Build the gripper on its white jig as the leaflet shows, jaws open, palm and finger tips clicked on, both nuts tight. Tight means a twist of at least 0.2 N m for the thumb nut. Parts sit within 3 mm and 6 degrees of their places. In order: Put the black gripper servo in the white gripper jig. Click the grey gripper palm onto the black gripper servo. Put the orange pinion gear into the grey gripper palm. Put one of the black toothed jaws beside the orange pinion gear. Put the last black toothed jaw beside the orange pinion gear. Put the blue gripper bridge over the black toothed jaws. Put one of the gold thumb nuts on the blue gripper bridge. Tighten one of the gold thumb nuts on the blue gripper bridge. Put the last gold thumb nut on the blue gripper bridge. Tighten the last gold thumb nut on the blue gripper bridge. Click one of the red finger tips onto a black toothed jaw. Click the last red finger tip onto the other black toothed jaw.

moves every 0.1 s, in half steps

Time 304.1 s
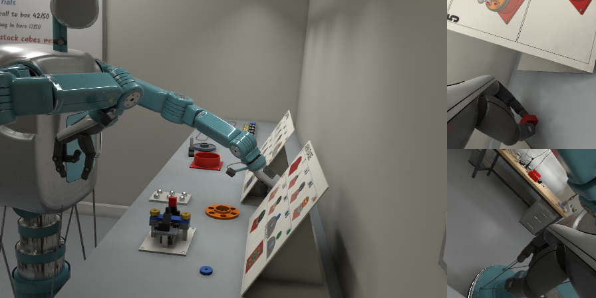C514 R420579490500600500401500513019t515523624i516571626m506543574e400532438 L547628586517594528415500552003t515467624i516441626m506457574e462561626

Lt501492498i501509497m500500499
Lt502483494i503518493m500500497
Lt503476491i504522490
Lm500500497
L500486500t503477491i504522490m500500497
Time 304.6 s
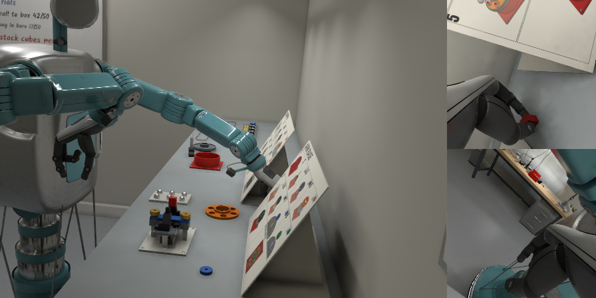C514 R420579490500600500401500513019t515523624i516571626m506543574e400532438 L547627586517594528415500552000t515465624i518444625m507457571e462561626

L500458500m500500497
L499426497500504500500m500500497e513458534
L493400495500508500500m500500497e514444543
L480388484500514500500e510440544
L464386470499520502500m500500497
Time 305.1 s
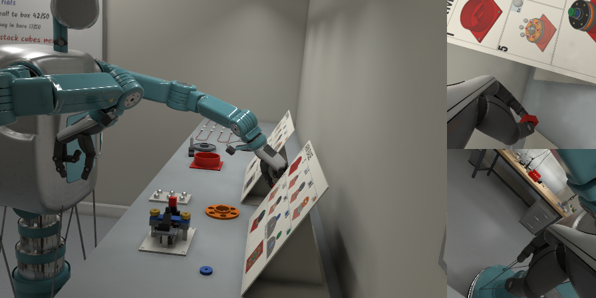C514 R420579490500600500401500513019t515523624i516571626m506543574e400532438 L546607584519594527418500557000t515465624i516444625m507456566e465550635

L444404454499528502500
L427434437499534502500
L413462424499538502500t504477491m500499498
L406484419500538500500e501490504
L403496416500540500500
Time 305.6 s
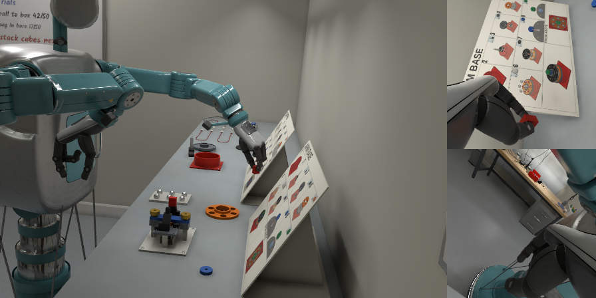C514 R420579490500600500401500513019t515523624i516571626m506543574e400532438 L526591567527594520438501579001t515465624i516444625m507455563e465543641

L401502415499540502500
L401502415499540502500
L403500416501540503500
L405500417501540503500e503498461
L405500417499540502500e503498456
